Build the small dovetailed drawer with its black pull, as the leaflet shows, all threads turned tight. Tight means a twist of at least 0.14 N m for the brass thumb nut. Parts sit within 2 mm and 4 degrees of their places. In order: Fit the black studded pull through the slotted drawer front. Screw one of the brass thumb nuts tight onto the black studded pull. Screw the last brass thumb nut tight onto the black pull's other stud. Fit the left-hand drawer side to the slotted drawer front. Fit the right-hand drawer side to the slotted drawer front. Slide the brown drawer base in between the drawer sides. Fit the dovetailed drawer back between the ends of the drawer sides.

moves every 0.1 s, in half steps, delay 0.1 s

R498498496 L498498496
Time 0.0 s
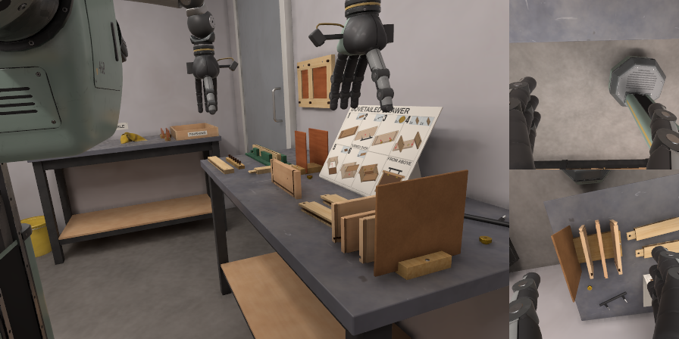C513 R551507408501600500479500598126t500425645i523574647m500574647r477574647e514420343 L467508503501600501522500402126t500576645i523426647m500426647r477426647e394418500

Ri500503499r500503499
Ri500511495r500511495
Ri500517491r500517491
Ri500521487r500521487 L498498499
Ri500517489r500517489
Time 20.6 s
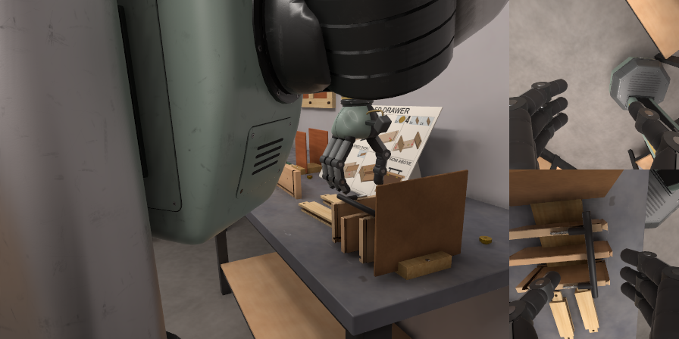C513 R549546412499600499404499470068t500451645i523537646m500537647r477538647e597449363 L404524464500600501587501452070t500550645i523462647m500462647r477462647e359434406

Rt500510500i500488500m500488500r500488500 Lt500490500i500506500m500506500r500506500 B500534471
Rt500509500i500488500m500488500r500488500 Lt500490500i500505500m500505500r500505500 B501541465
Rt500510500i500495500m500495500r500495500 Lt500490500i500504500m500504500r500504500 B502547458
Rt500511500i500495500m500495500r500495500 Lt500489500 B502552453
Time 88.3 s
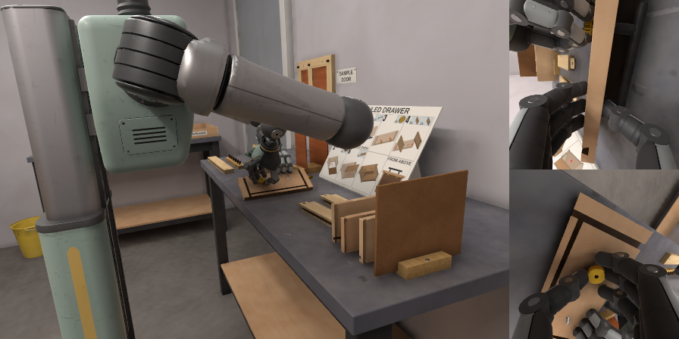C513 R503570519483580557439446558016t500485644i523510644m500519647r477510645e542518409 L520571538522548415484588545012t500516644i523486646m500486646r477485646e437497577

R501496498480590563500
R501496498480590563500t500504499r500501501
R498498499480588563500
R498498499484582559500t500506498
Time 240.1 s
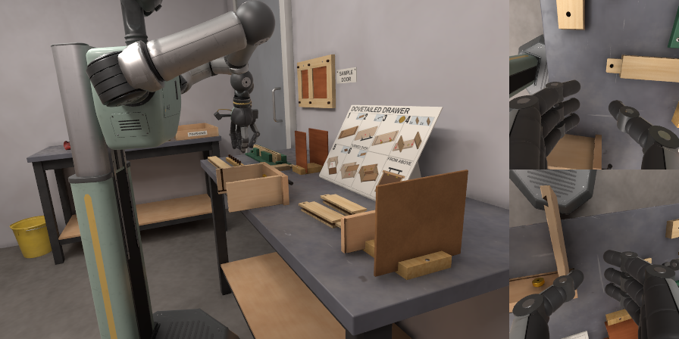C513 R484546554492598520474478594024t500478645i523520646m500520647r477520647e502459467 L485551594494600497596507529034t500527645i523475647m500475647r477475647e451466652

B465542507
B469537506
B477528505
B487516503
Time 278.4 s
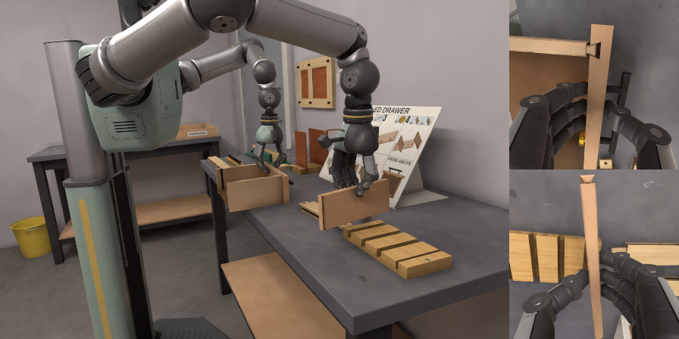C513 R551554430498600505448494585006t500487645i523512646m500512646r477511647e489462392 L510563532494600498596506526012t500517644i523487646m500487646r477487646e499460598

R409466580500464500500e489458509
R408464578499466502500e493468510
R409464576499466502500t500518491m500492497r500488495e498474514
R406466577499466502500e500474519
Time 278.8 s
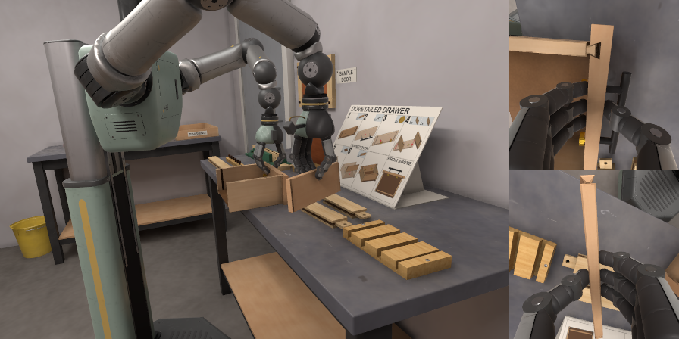C513 R531547447497600503427495568006t500487645i523512646m500512646r477511647e486454392 L510563532494600497596506526012t500517644i523487646m500487646r477487646e499460598

R409466576499466502500e498456533
R408470578501466503500e499450544
R410474585501462503500e507458551
R414480586501460503500
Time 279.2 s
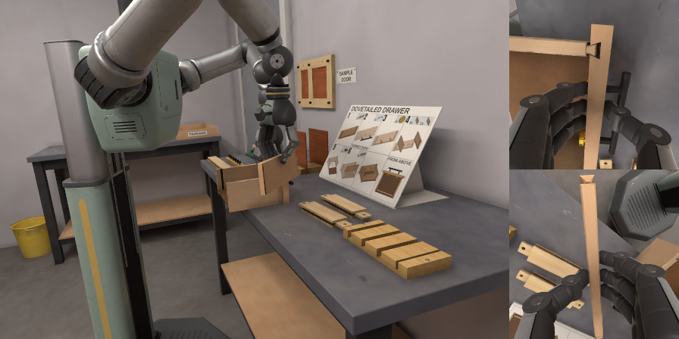C513 R511541464496600502412495546007t500487645i523512646m500512646r477511647e485445399 L510563532494600498596506526012t500517644i523487646m500487646r477487646e499461598

R419486590501460503500
R422492595501458503500
R425496598501456503500e524482596
R425496598501454503500
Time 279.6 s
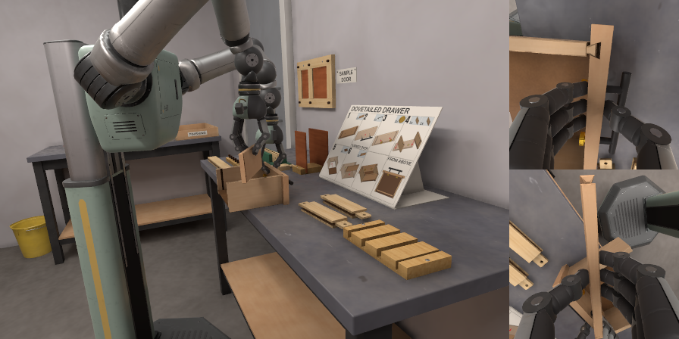C513 R494538483494600500402494517007t500487645i523512646m500512646r477511647e490439414 L510563532494600498596506526012t500517644i523487646m500487646r477487646e499461598

R425496598501454503500 Lt500478490i500513495m500514494
R427498592501458503500
R441506572501466503500
R461512549501476503500
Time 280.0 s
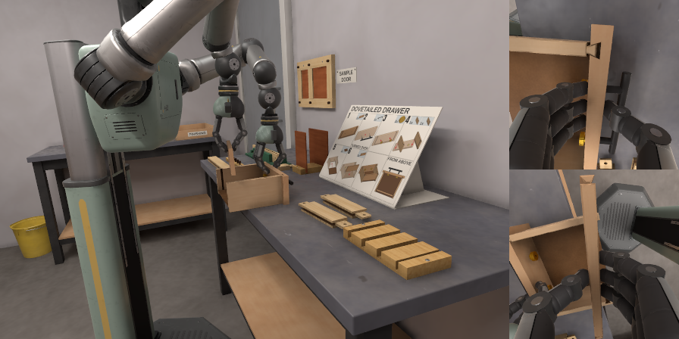C513 R478538504493600498402493484007t500487645i523512646m500512646r477511647e493436438 L510563532494600497596506526012t500517644i523487646m500487646r477487646e499460598

R480508523
R492502504502498501500
R499498497
R499498497
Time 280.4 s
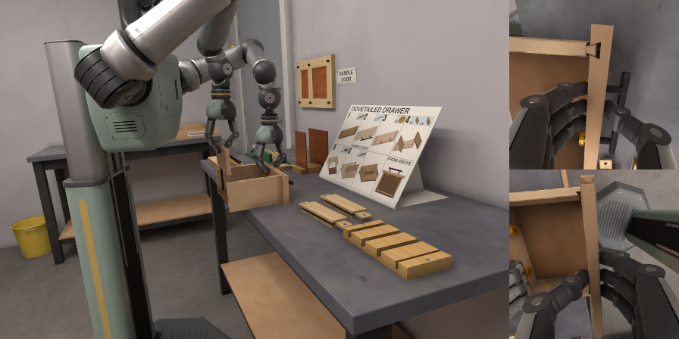C513 R473540511492600497404492473006t500487645i523512646m500512646r477511647e493437446 L510563532494600497596506526012t500517644i523487646m500487646r477487646e499461598

hold
hold
R499498497
R499500496
hold
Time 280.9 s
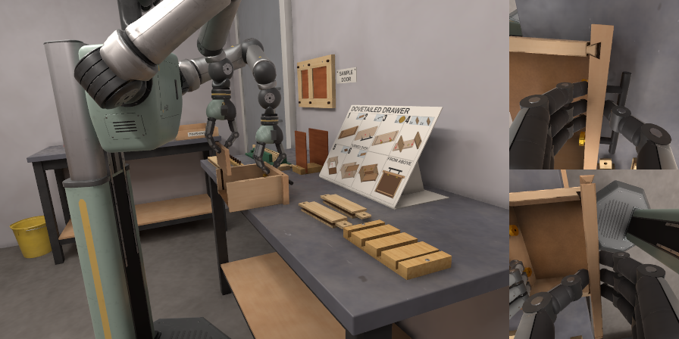C513 R473540511492600498404492473006t500487645i523512646m500512646r477511647e493437446 L510563532494600497596506526012t500517644i523487646m500487646r477487646e499461598

hold
hold
R503504499
R506510500501498503500
R506512500
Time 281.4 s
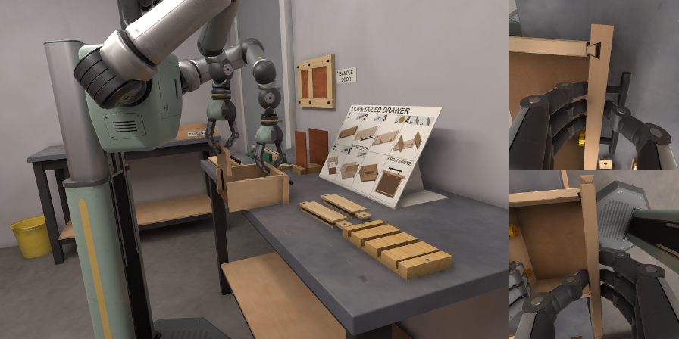C513 R473540511492600498404492473006t500487645i523512646m500512646r477511647e494438446 L510563532494600497596506526012t500517644i523487646m500487646r477487646e499461598

R506510500501498503500e502504501
hold
R498500499500500500500
hold
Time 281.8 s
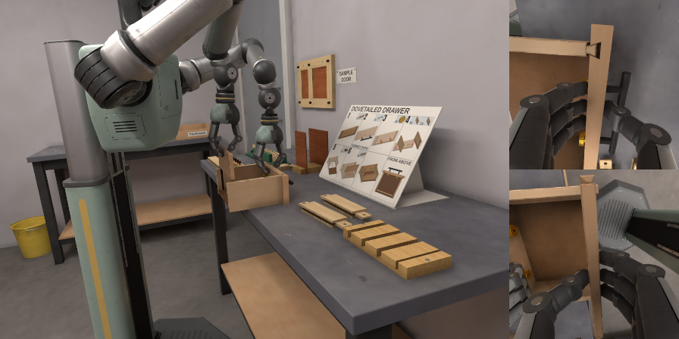C513 R475543511490599498405490472006t500487645i523512646m500512646r477511647e494439446 L510563532494600497596506526012t500517644i523487646m500487646r477487646e499460598

hold
R499502497499502502500
R499504497
R500506500
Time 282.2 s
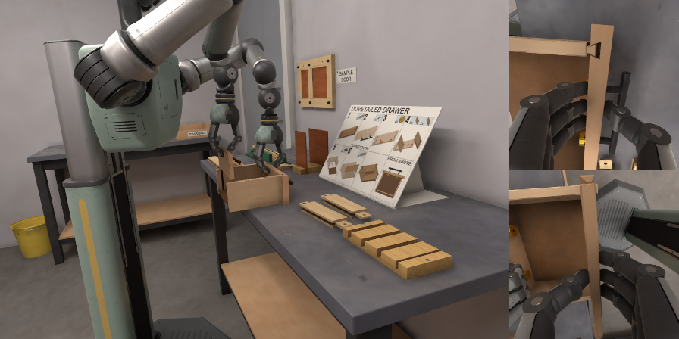C513 R475543511490599498404489472006t500487645i523512646m500512646r477511647e495439446 L510563532494600497596506526012t500517644i523487646m500487646r477487646e499461598

R498508499
R496510499
R497512497
R499512497
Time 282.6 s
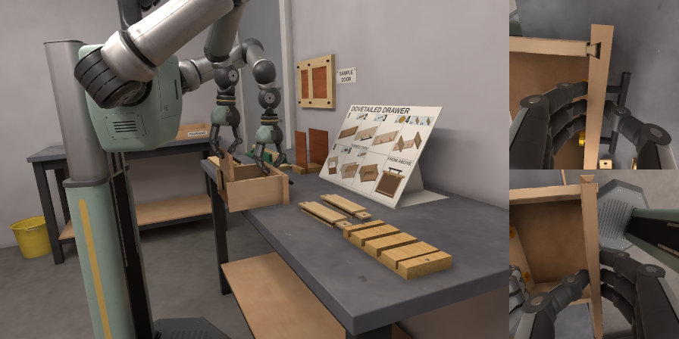C513 R475544512489599498404489473006t500488644i523512646m500512646r477511647e495440447 L510563532494600497596506526012t500517644i523487646m500487646r477487646e499460598

Ri500487495m500491497r500487495
Rt500518491i500486494m500490496r500486494
Rt500519491
Rm500489496r500485494
R497504497t500520491
R497500497
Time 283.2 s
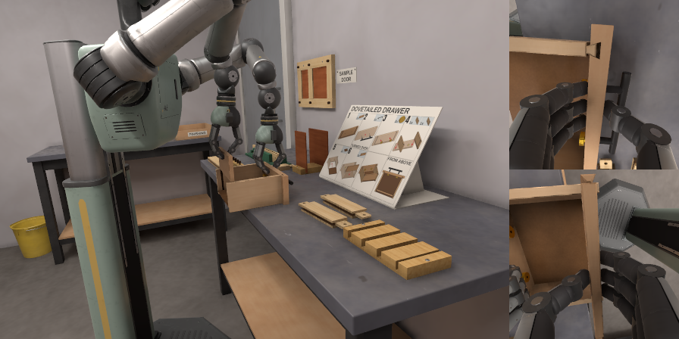C513 R475545512489599498404489473006t500488644i523512646m500512646r477511647e495440447 L510563532494600497596506526012t500517644i523487646m500487646r477487646e499461598

R497496497
R497494497
R496494499
Rt500519491i500487494m500491496r500486494
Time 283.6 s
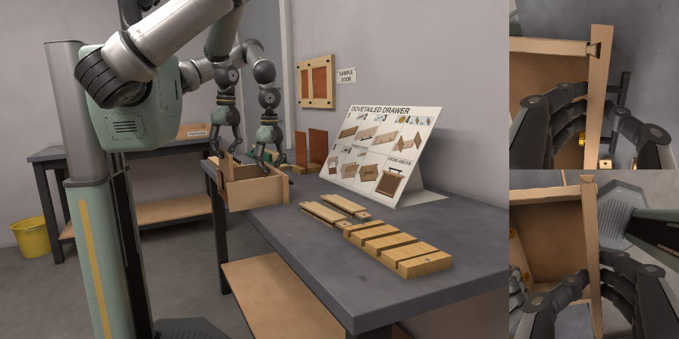C513 R475544511489599498404489473006t500488645i523512646m500512646r477511647e495440446 L510563532494600497596506526012t500517644i523487646m500487646r477487646e499461598

hold
Rt500517492i500488495r500487495
hold
R497498497501500498500m500492497
R495498496502500494500
R495498496502500494500t500516493
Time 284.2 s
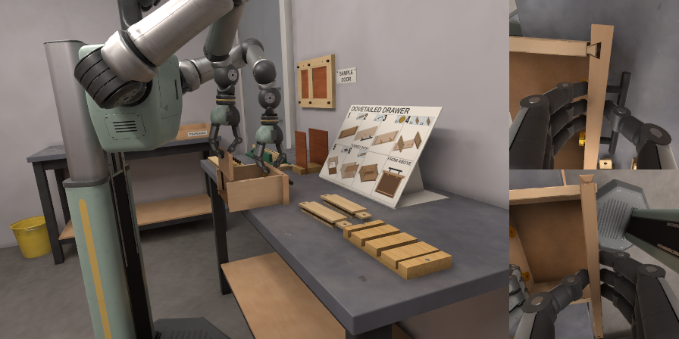C513 R475544511490599498404490473006t500488645i523512646m500512646r477511647e495440446 L510563532494600497596506526012t500517644i523487646m500487646r477487646e499460598

R495500496502500494500
hold
hold
hold
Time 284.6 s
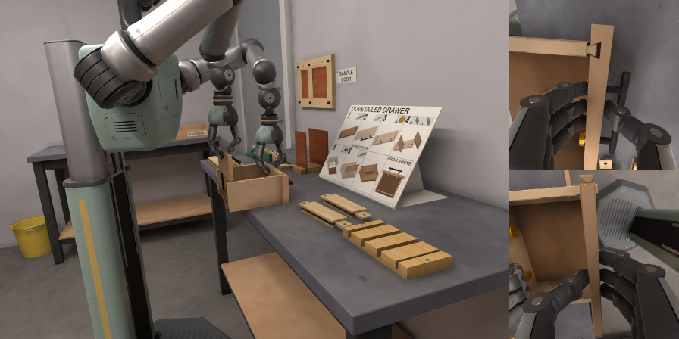C513 R474544511493600499404493473007t500487645i523512646m500512646r477511647e495439446 L510563532494600497596506526012t500517644i523487646m500487646r477487646e499461598

R500500500t500515493i500489495r500488495
R500500500502500501500m500493497
hold
hold
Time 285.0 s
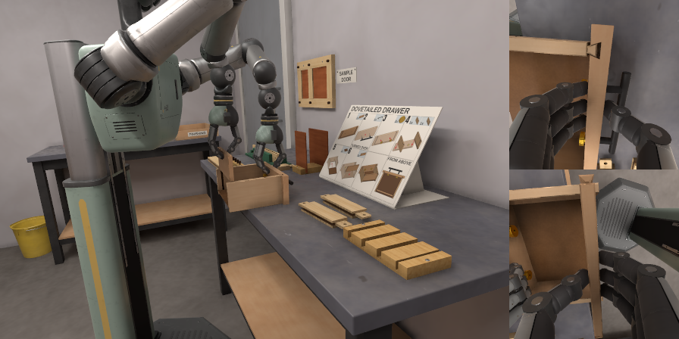C513 R475544511493600500404493473007t500487645i523512646m500512646r477511647e495439446 L510563532494600497596506526012t500517644i523487646m500487646r477487646e499460598

R498494499499500497500
R497492501
R497494503498500499500
R497496503
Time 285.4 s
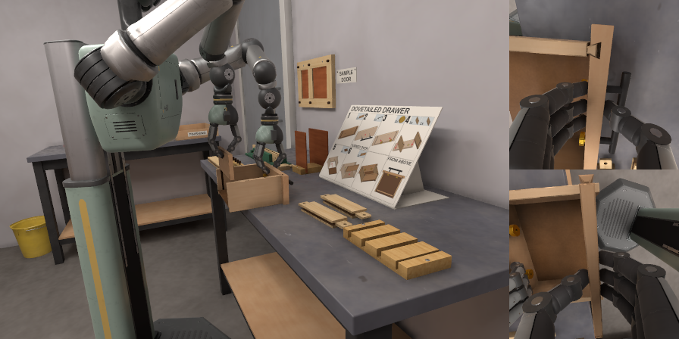C513 R474543512494600499404494473007t500487645i523512646m500512646r477511647e494439447 L510563532494600497596506526012t500517644i523487646m500487646r477487646e499460598

R497500503
R498504499
R499504497
R497504497
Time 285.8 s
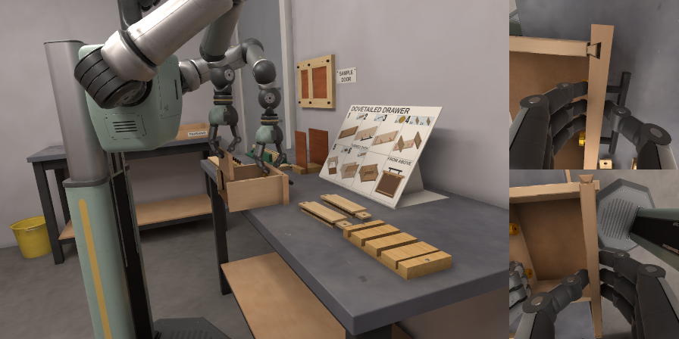C513 R474544512494600498404494473007t500487645i523512646m500512646r477511647e494439448 L510563532494600497596506526012t500517644i523487646m500487646r477487646e499461598

hold
hold
hold
R499498497
R500498494
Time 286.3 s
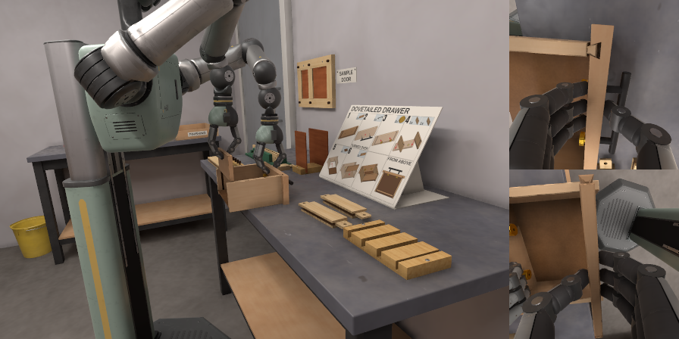C513 R474545512494600499404494473007t500487645i523512646m500512646r477511647e495439448 L510563532494600497596506526012t500517644i523487646m500487646r477487646e499460598

R500498494
R499498496
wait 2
R497500497
R497500495502500501500
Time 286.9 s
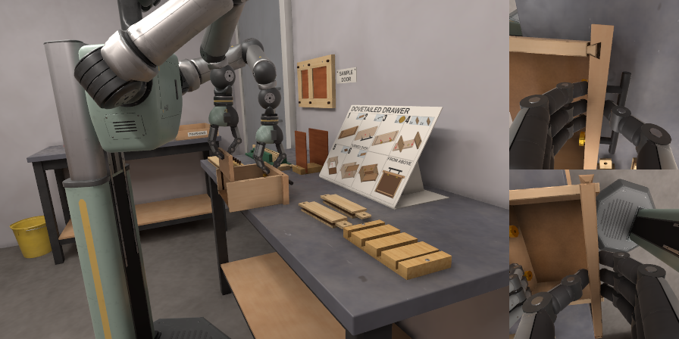C513 R475545512494600499404494473007t500487645i523512646m500512646r477511647e495439447 L510563532494600497596506526012t500517644i523487646m500487646r477487646e499460598

R499502496
R499502496502500501500
R499504497502500501500
R496504499
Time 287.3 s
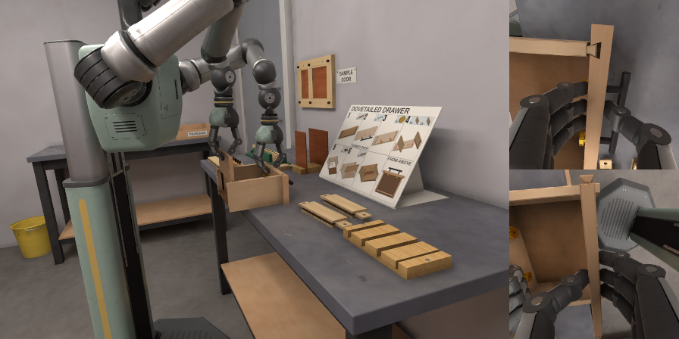C513 R475545511493600500404494473007t500487645i523512646m500512646r477511647e495440446 L510563532494600497596506526012t500517644i523487646m500487646r477487646e499461598

R496502499
hold
hold
R498516499
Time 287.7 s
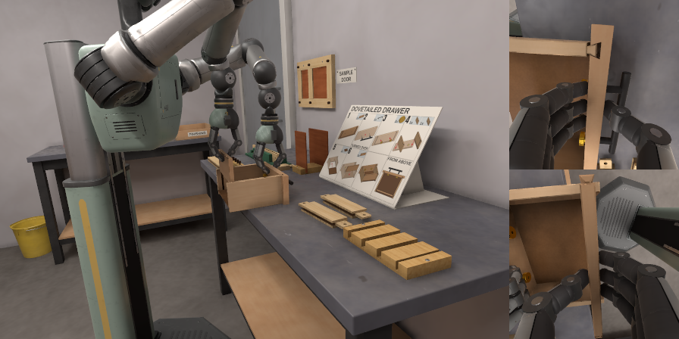C513 R475546511493600500404493473007t500487645i523512646m500512646r477511647e496441446 L510563532494600497596506526012t500517644i523487646m500487646r477487646e499460598

R497534501
R497544501
R498546499501500498500
R498542499e510522516
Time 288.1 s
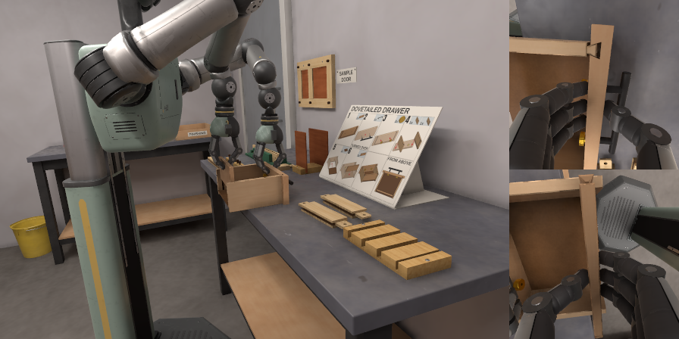C513 R475554512493600500404493473007t500487645i523512646m500512646r477511647e498445449 L510563532494600497596506526012t500517644i523487646m500487646r477487646e499461598

R496536501
R498526499
R498518499
R498514499
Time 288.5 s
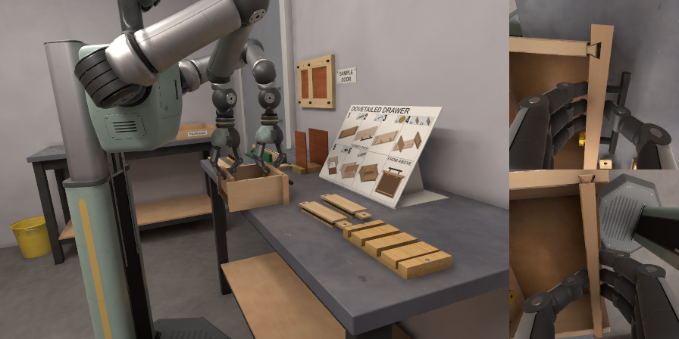C513 R475561512494600500404494473007t500487645i523512646m500512646r477511647e500450452 L510563532494600497596506526012t500517644i523487646m500487646r477487646e499461598

R499512497
R497506497m500492497r500487494
hold
hold
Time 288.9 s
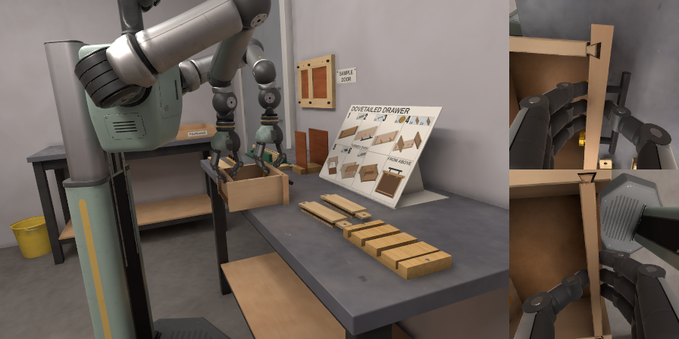C513 R475564512494600500404494473007t500487645i523512646m500512646r477511647e500451453 L510563532494600497596506526012t500517644i523487646m500487646r477487646e499461598

R498500499
R503500499 L500500500
R516500503 L512500502
R531500508 L525498506
R541500511 L536500507
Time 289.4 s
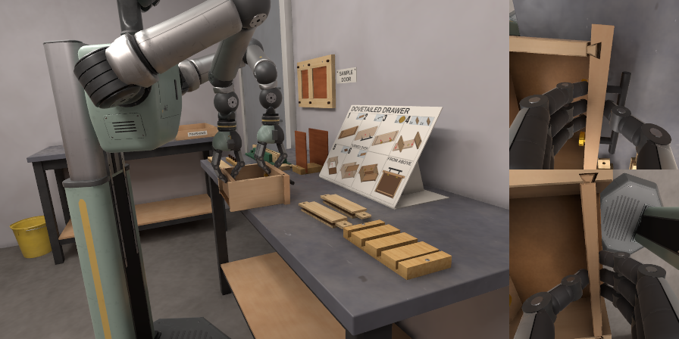C513 R476564512494600500404494473007t500487645i523512646m500512646r477511647e500452453 L512563532494600497596506526012t500517644i523487646m500487646r477487646e499461598

R544500512t500517493 L541500509
R543500511i500488495 L539500510
R537500510m500491496r500487494 L533500508
R523500507t500516493 L520500504
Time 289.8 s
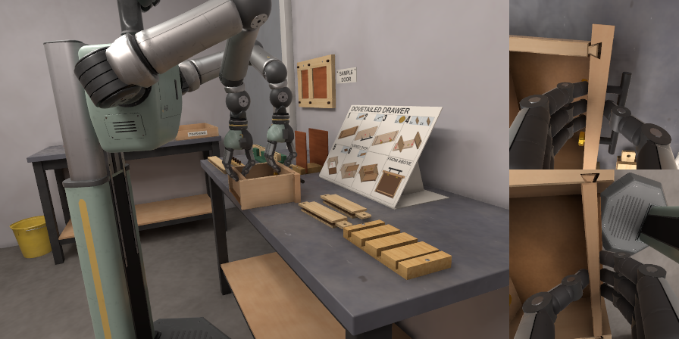C513 R485564515493600500404494473006t500488645i523512646m500512646r477511647e501452453 L521563535494600497596506526012t500517644i523487646m500487646r477487646e499461598

R510500503
hold
hold
hold
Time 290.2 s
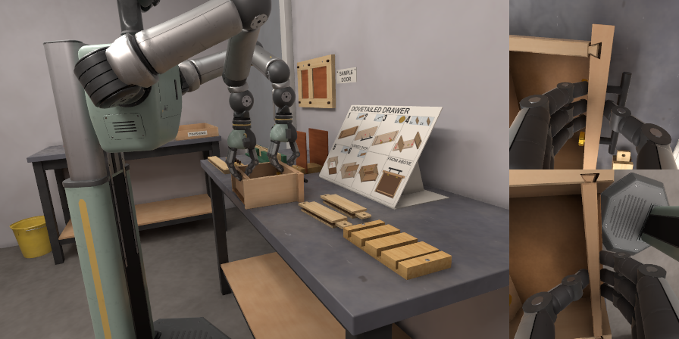C513 R487564515494600500404494473006t500488645i523512646m500512646r477511647e501452453 L522563535494600497596506526012t500517644i523487646m500487646r477487646e500461598

hold
L497500497
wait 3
R502500501t500508497i500494498m500496498r500493497
Rt500499500i500499500m500499500r500499500
Ri500501500m500501500r500501500
Rt500499500
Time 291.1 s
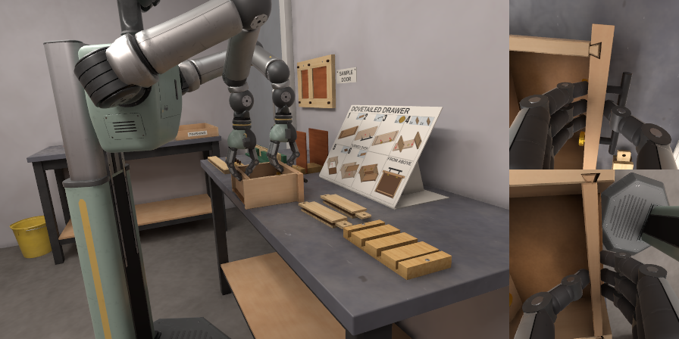C513 R487564516494600500404494473009t500487645i523514647m500513646r477513647e501452453 L522563535494600498596506526012t500517644i523487646m500487646r477487646e500461598

Rt500499500m500501500
Ri500500499r500500499
Rt500495499i500504499m500504499r500504499
Rt500493500i500507500m500508500r500508499
Rt500493500i500508500m500508500r500508499
Ri500503500m500504500r500504500
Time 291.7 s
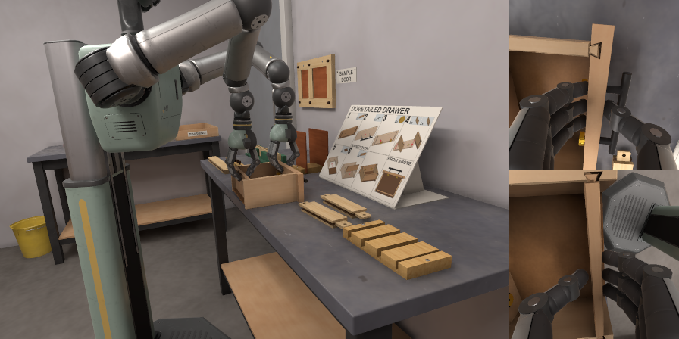C513 R488564516494600500404494473017t500483645i523518646m500518646r477517647e501452453 L522563535494600497596506526012t500517644i523487646m500487646r477487646e500461598

Ri500499500m500499500
Rr500499500
R499486497
R499464497r500499500e490474491
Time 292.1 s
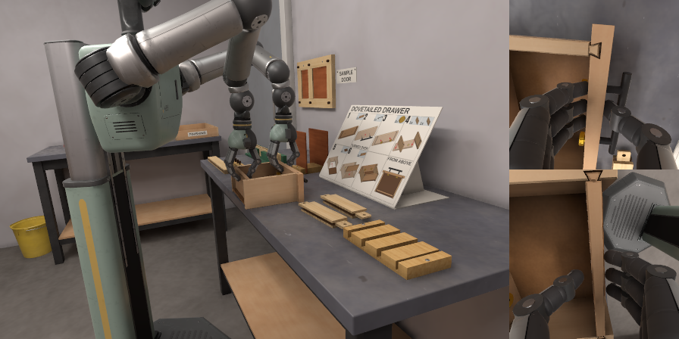C513 R487564516494600500404494473024t500478645i523520646m500520646r477521646e501452453 L522563535494600497596506526012t500517644i523487646m500487646r477487646e500461598

R495454496500504500500t500503500i500498500m500498500r500497500e487468488
R489460494500512500500t500505500i500496500m500496500r500496500
R482472492498526499500i500496500m500496500r500496500
R476484490498542499500i500496500m500496500r500496500
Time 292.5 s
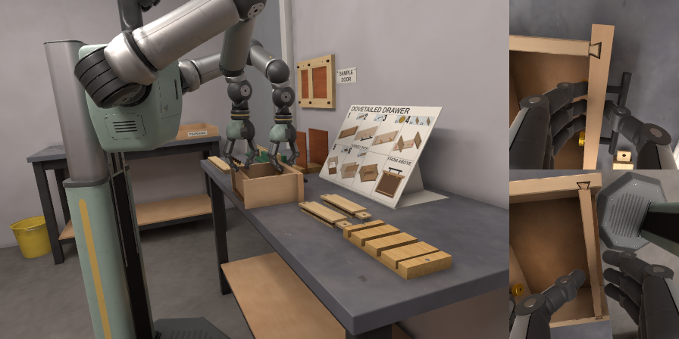C513 R486555515494600501402494479019t500481645i523518646m500518646r477518646e499447450 L522563535494600497596506526012t500517644i523487646m500487646r477487646e500461598

R468494488496552499500t500506498i500497499m500497499r500497499
R464504487497556497500t500501500i500499500m500499500r500499500
R464512488497558497500t500503499i500499500m500499500r500499500
R467518492496560499500t500508497i500496499m500496499r500496499e508518509
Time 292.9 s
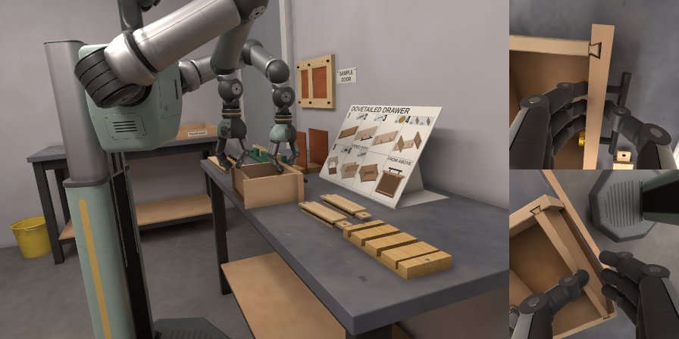C513 R480555513496600500402496518012t500485644i523515646m500515646r477515646e499448449 L522563535494600497596506526012t500517644i523487646m500487646r477487646e500461598

R473522493496560499500t500499500i500501500m500501500r500501500e506516514
R478526495499560497500i500500501m500500501r500500501
R483528495499560497500t500495502r500501501 Lr500511496
R487526496499560497500
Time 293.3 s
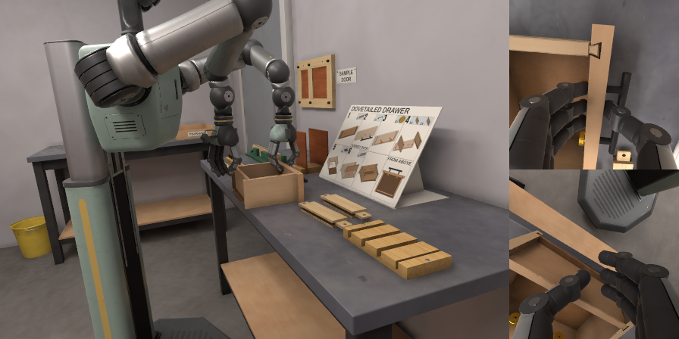C513 R474560512497600500420498559011t500486644i523514646m500515646r477515646e501453452 L522563535494600497596506526012t500517644i523487646m500487646r477487646e500461598

R488526498499560497500t500499501
R488526498499560497500
R488526498499556497500
R489524496499548497500
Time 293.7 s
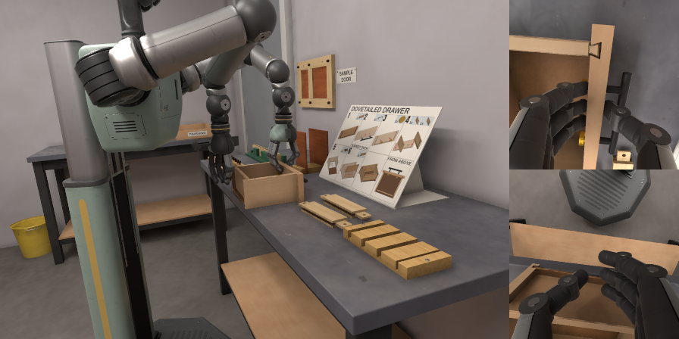C513 R472566512499600500454500589013t500484645i523514647m500514647r477515647e503459454 L522563535494600497596506526012t500517644i523487646m500487646r477487646e500461598

R492528498501536498500e506522508
R496536499500520500500e505524510
R499532497500508500500
hold
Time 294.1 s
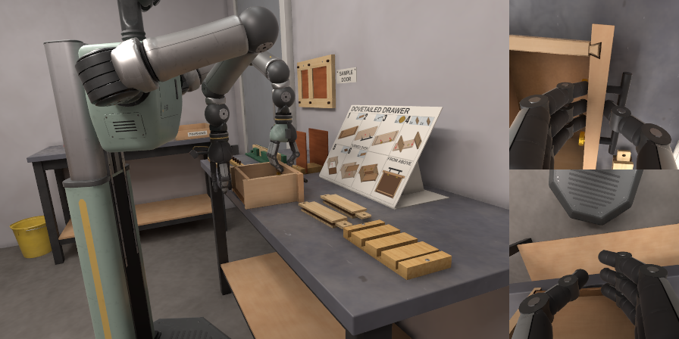C513 R471573512500600500475500597012t500484645i523514647m500514647r477515647e504465457 L522563535494600497596506526012t500517644i523487646m500487646r477487646e500461598

R497502497
hold
hold
R504510501
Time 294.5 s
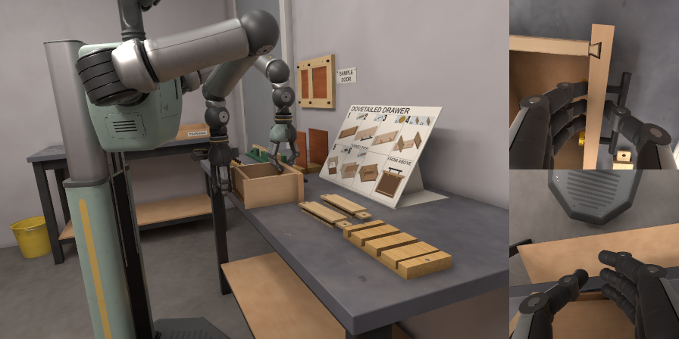C513 R471574512500600500475500597012t500484645i523514647m500514647r477515647e505466458 L522563535494600497596506526012t500517644i523487646m500487646r477487646e500461598

R508522502
R508524502
R508518501
R508508501
